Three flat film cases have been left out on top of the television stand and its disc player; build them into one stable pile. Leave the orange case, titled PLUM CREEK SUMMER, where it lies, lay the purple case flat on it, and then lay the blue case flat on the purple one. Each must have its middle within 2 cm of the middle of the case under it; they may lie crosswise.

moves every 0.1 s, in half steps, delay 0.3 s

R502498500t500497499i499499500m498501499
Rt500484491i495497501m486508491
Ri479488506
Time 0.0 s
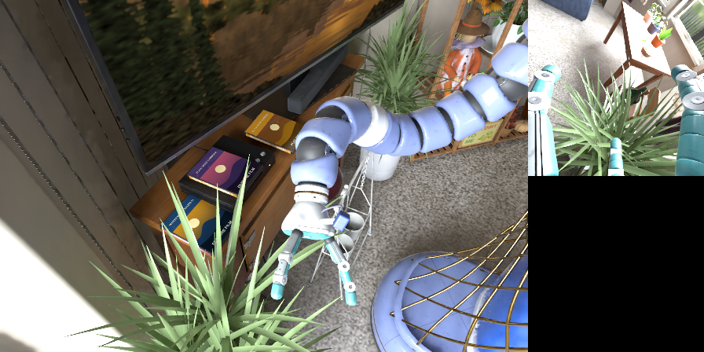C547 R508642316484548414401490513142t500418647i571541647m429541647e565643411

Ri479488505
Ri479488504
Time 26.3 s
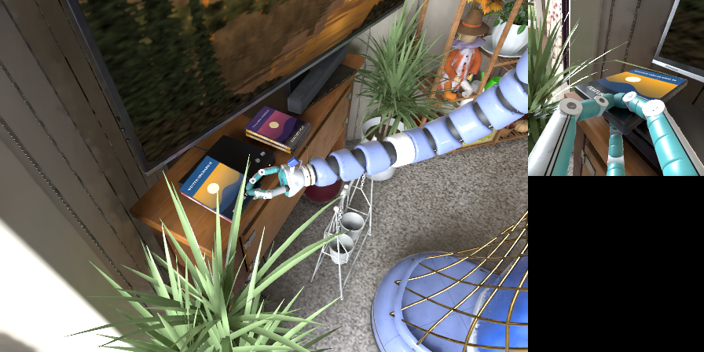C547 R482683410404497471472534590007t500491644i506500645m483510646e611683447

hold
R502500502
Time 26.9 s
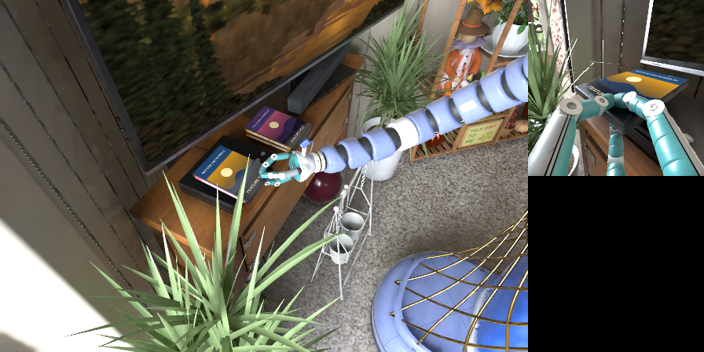C547 R489681420406490468467545583007t500491644i506500645m483510646e617679465

R513498516500502500500
R531498540498502498500
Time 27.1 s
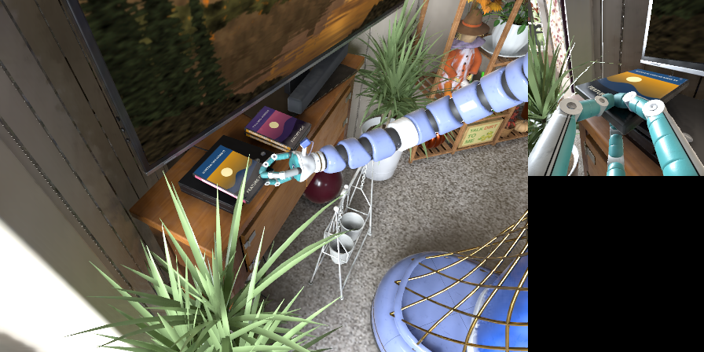C547 R489681420406490468468545583007t500491644i506500645m483510646e617679465

R552498567497502494500
R565496585495500495500
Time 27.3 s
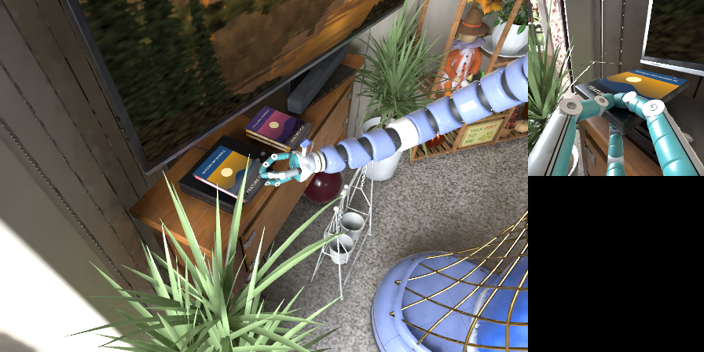C547 R489681420406490469468545583007t500491645i506500645m483510646e617679465

R573494595495500495500
R576498603495500497500
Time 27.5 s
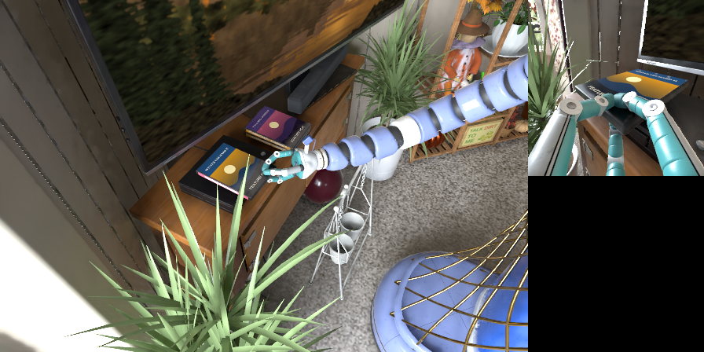C547 R492681424405491470469546583007t500491645i506500645m483510646e620679466

R578500605
R578498603498500500500
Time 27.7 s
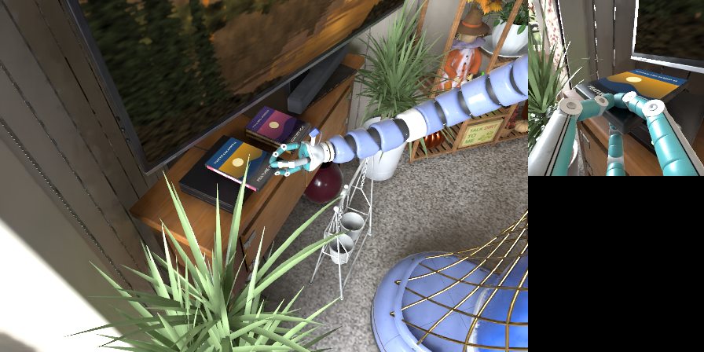C547 R498681432405493470470548582007t500491645i506500645m483510646e626677472

R578502603
R576504605
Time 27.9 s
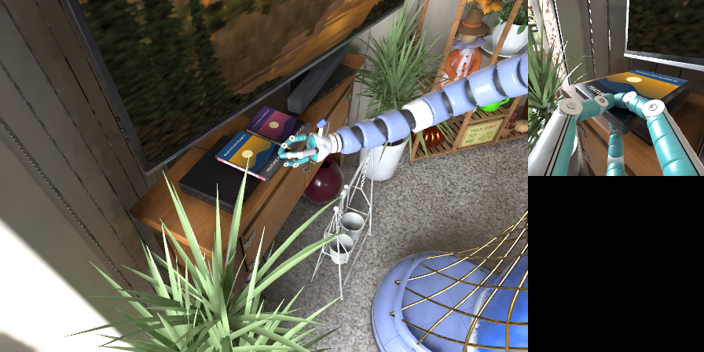C547 R504681441405494470471550582007t500491645i506500645m483510646e632674480

R572508606501500504500e561458565
R568514606503502504500e563474550
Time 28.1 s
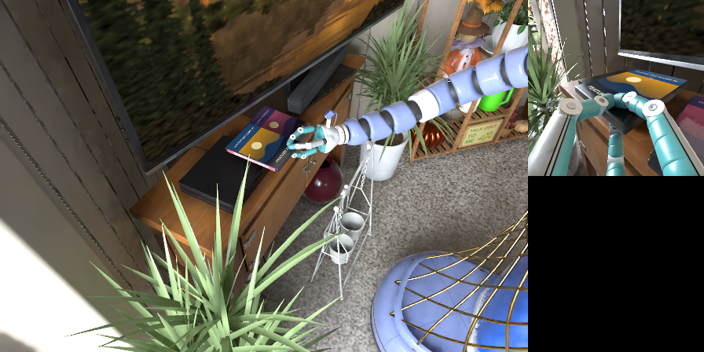C547 R511681450405495471472550582007t500491645i506500645m483510646e638669487

R557518598505502505500e555492536
R546524584505502505500e543500527
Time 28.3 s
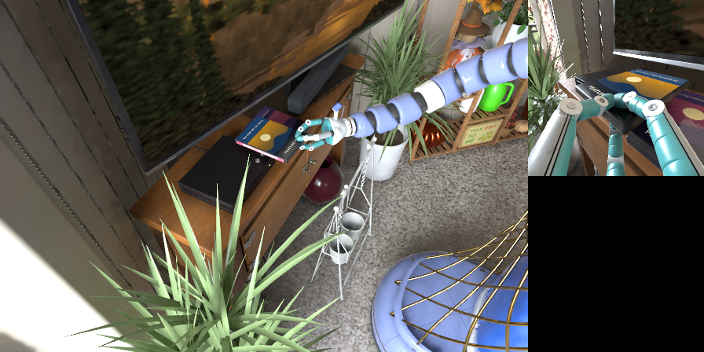C547 R518682459405495470472550582007t500491645i506500645m483510646e644664494

R530528562
R517534544505502503500
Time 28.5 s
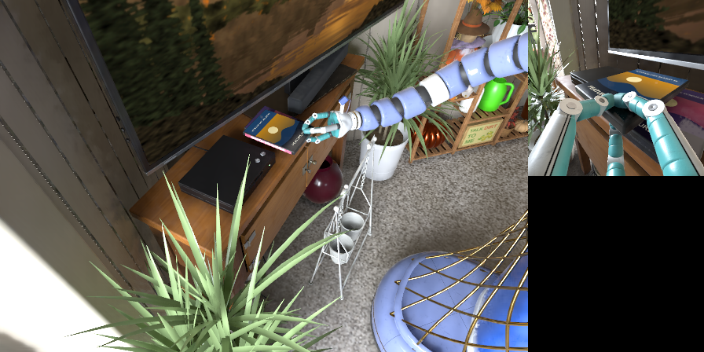C547 R524683468405494471472549582007t500491645i506500645m483510646e649661499

R508530523
R502528510
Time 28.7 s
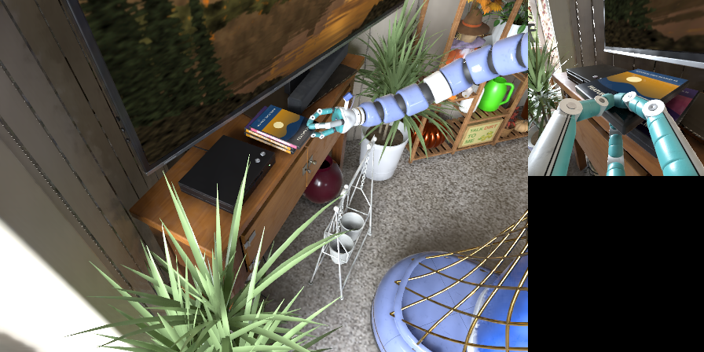C547 R527685475405494471471548583007t500491645i506500645m483510646e653660502

R500520502
hold
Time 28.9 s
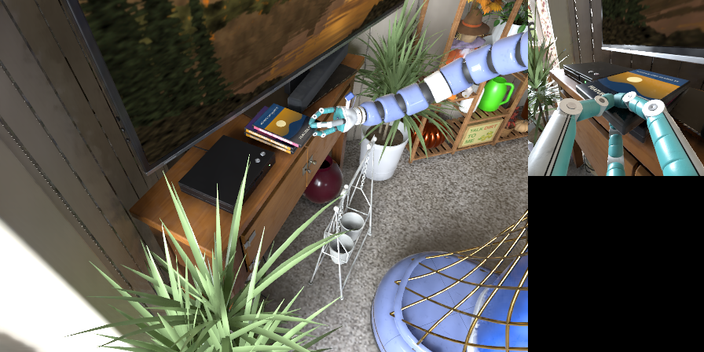C547 R529688479405493471471547584007t500491645i506500645m483510646e655661503

R500502498i476490482m525484484
hold
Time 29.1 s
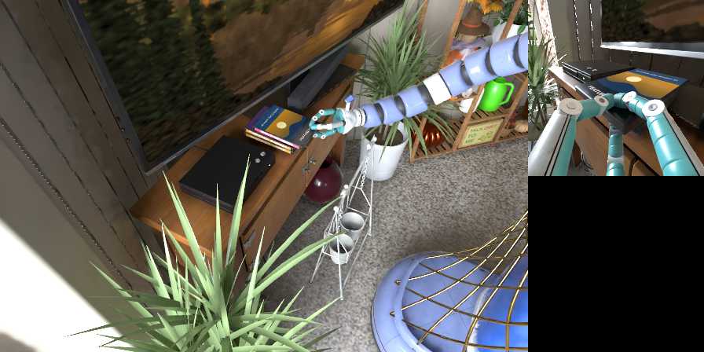C547 R529691480405493471471546584007t500491645i506500645m483510646e654663504

hold
Rt500511494i484493489m517489491
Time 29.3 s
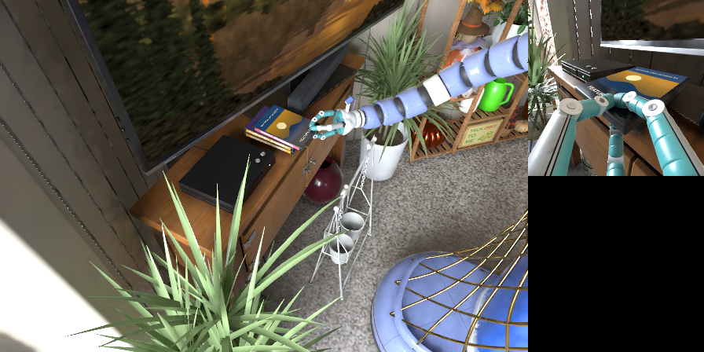C547 R529691480404493471471546584007t500491644i506500645m483510646e654664503

R502498498t500503499i496498498m504497499
Rt500499500i501501500m499501500
R505500495t500497500i503502500m497502500
R514500490t500493500i507505500m495503500
R527502481t500482501i520514500m486507500
R537502476t500483501i519514501m490506500
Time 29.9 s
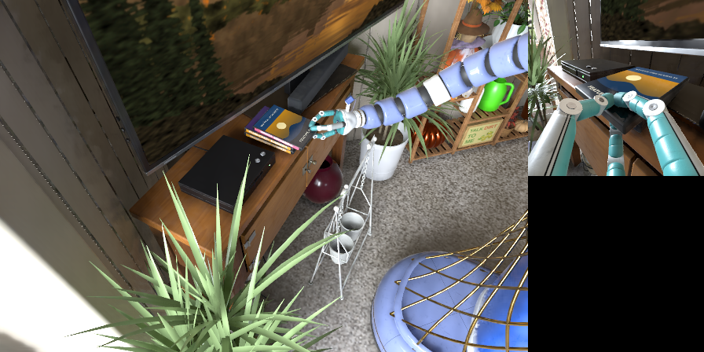C547 R529691480404493471471546584010t500490645i507501646m481511647e654664503

R538498471t500489501i512509501m496502500
R525484469i504503501m504498500
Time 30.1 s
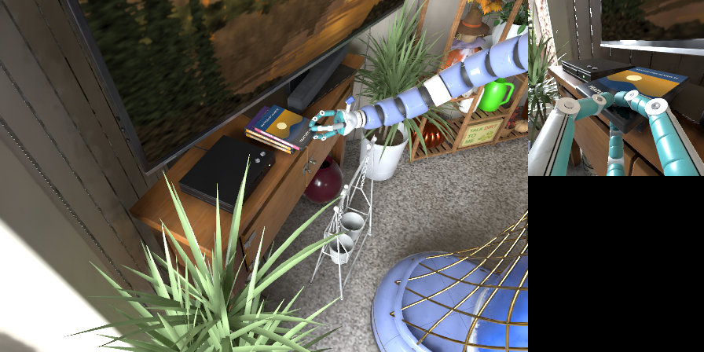C547 R530692479404493472472546584015t500487645i510502645m479512646e655664503

R506470473
R486468486500498500500i499500500m503498500
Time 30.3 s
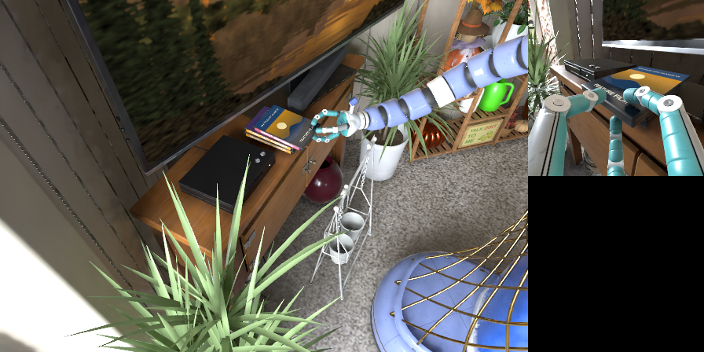C547 R533692478404493472472546584040t500474646i522511646m471517647e658664502

R470474501
R461482510
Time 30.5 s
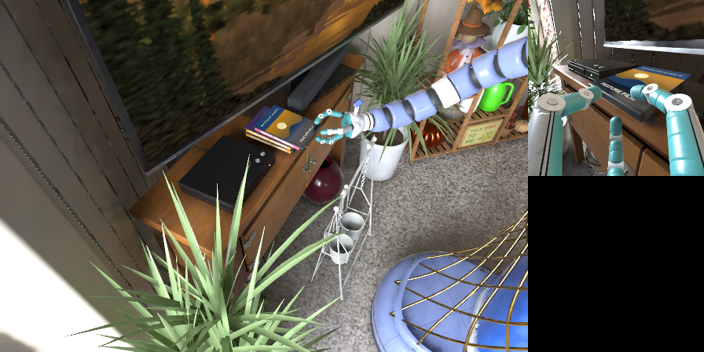C547 R536691475404493472472546584045t500471646i526515646m472517647e661664501

R460488517
R466494516
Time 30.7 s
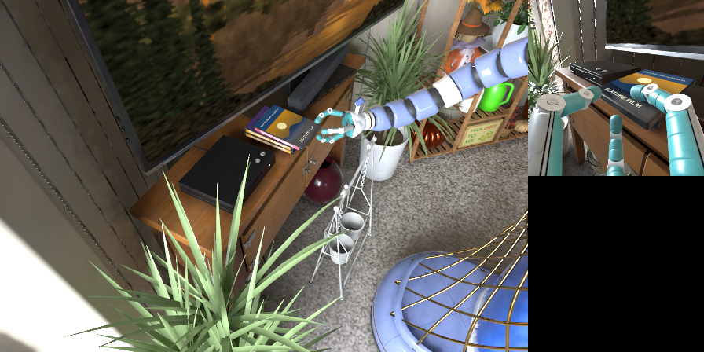C547 R535688474404493472472546584043t500470647i526515647m474515647e661663500

R474496512
R485498505
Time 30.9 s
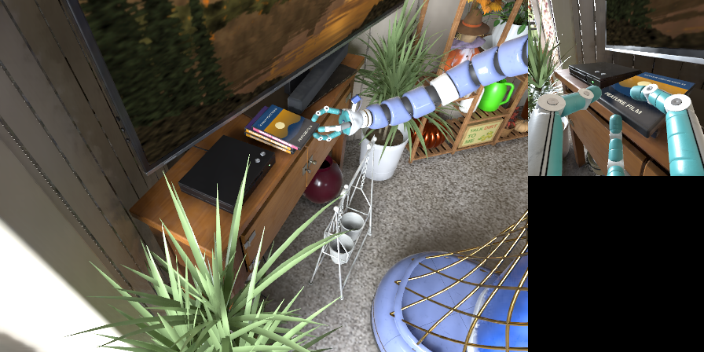C547 R532687474405493471471546584043t500470647i526515646m474515647e658662501

hold
hold
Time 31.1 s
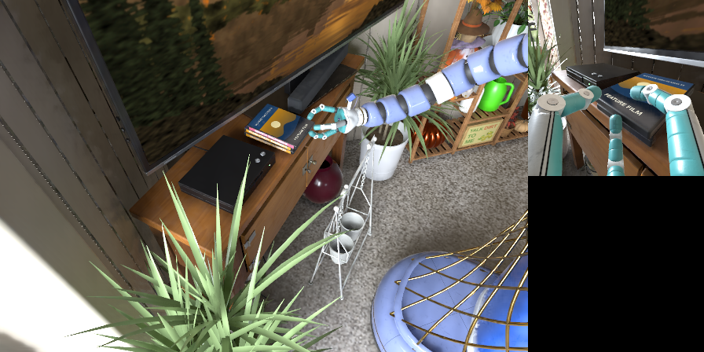C547 R529686476405493471471546584043t500470647i526515646m474514646e655661502

hold
R520490485500502498500t500494500i505503500m495503500
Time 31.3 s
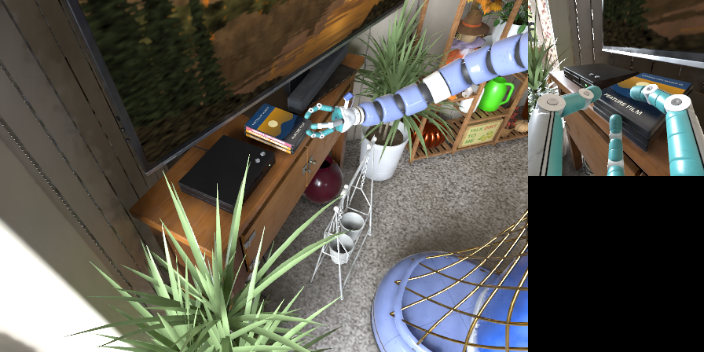C547 R527686477405493471471546584043t500470647i526515646m474514646e653661503

R536480472500506498500t500482500i516509500m484509500
R541468463500510498500t500472500i525515500m475515500
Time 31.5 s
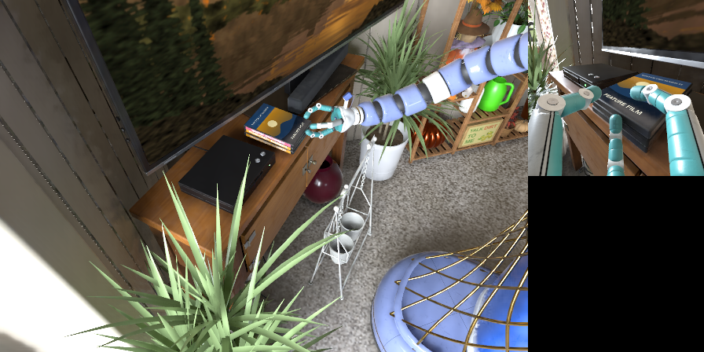C547 R527686477405493471471546584043t500470647i526515646m475514646e653661503

R535462464502512498500t500465500i531518500m469518500
R528460463501512496500t500467500i529517500m471517500
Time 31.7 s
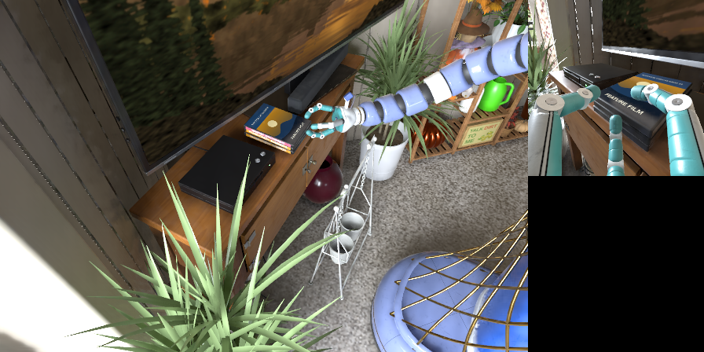C547 R528685476404493472472547584049t500467647i528516647m472516647e654661502

R526458461501512496500t500479500i522513499m478513499
R524456462501512496500i512507499
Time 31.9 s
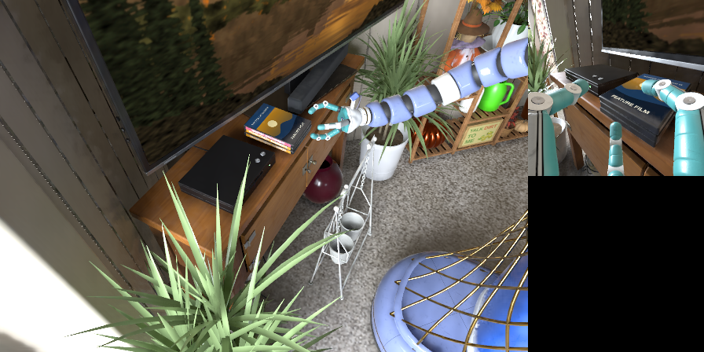C547 R532683473403494476476547585086t500447647i544525647m456525647e659662499

R522454460501514496500t500494499
R519448456501514496500t500496499
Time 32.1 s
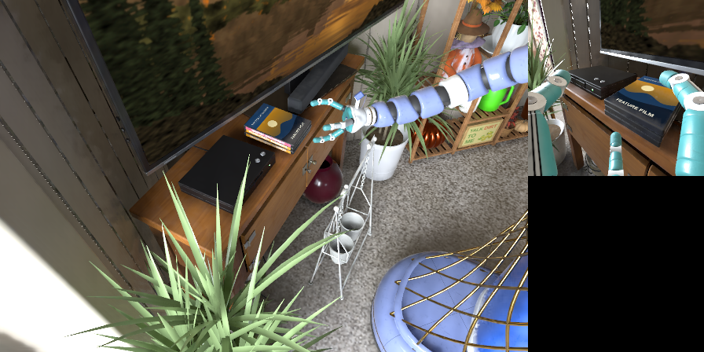C547 R534679470402495480480547586131t500425647i563537648m437536648e664663494

R514450463501514496500t500499499
R510464476t500501500
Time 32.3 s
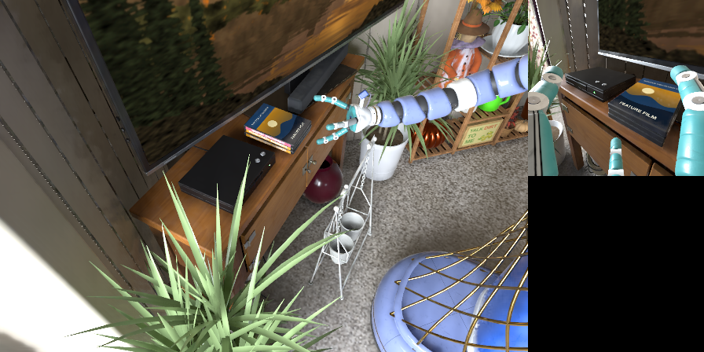C547 R536676467401496484484547587142t500420647i571541647m429541647e669664488

hold
hold
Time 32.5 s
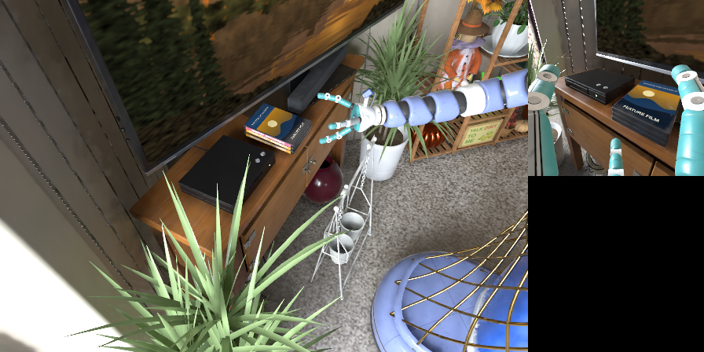C547 R537671464401497489489547588142t500417646i571541647m429541647e672668480

hold
hold
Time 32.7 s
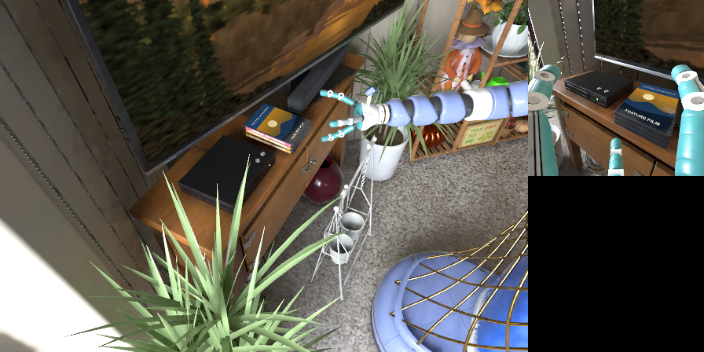C547 R538668462400498492492547588142t500418646i571541647m429541647e674670472

hold
hold
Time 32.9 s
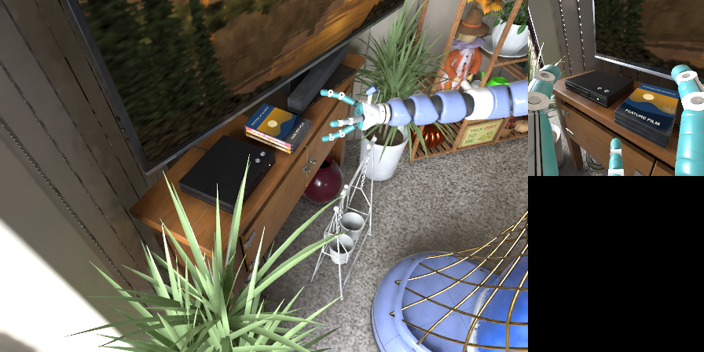C547 R538668462400498492492547588142t500418647i571541647m429541647e674670472

hold
R498500498
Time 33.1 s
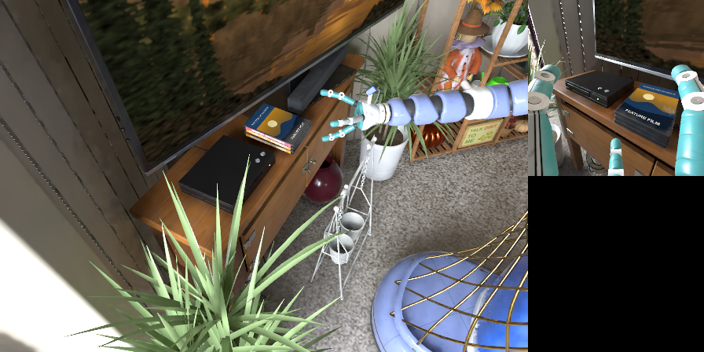C547 R538668462400498492492547588142t500418647i571541647m429541647e674669473

hold
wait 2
R500500498
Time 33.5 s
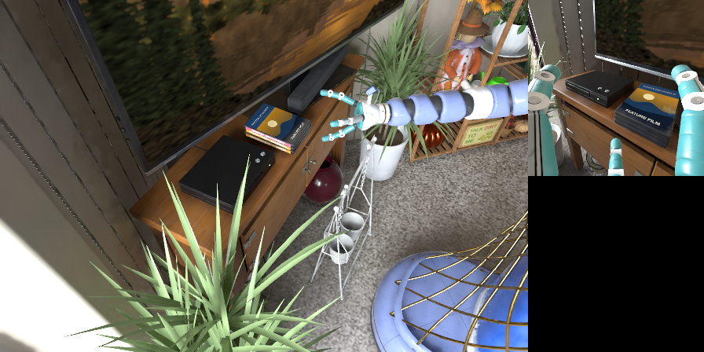C547 R538668462400498492492547588142t500418647i571541647m429541647e674669473

hold
hold
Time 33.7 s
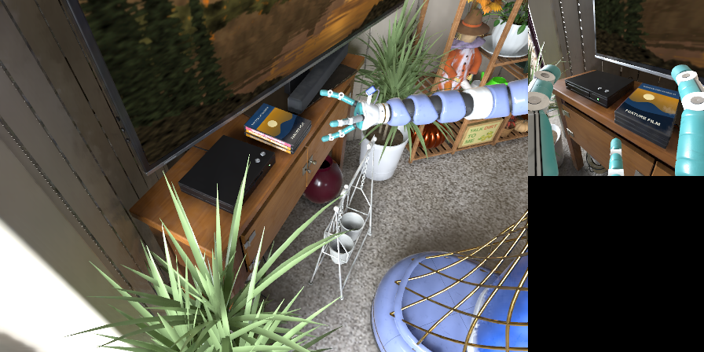C547 R538668462400498492492547588142t500418647i571541647m429541647e674669473

hold
hold
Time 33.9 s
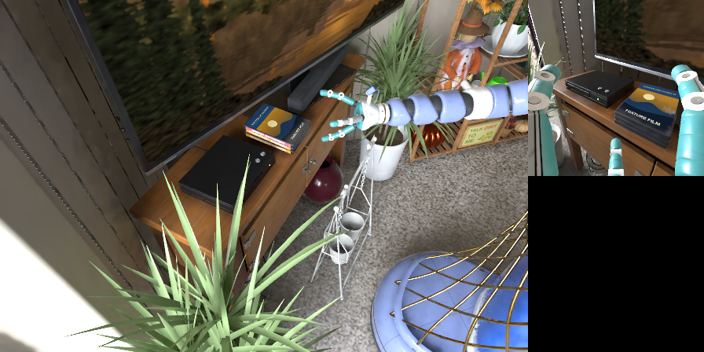C547 R538668462400498492492547588142t500418647i571541647m429541647e674669473

hold
hold
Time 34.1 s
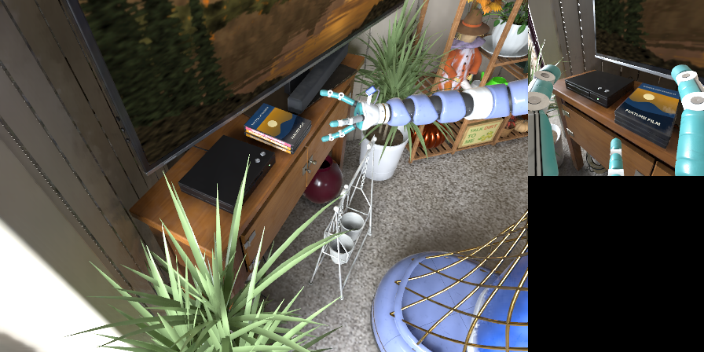C547 R538668462400498492492547588142t500418647i571541647m429541647e674669473

R500500498
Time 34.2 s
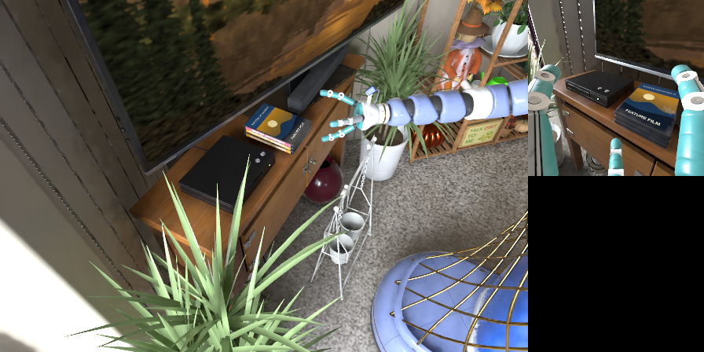C547 R538668462400498492492547588142t500418647i571541647m429541647e674669473

done
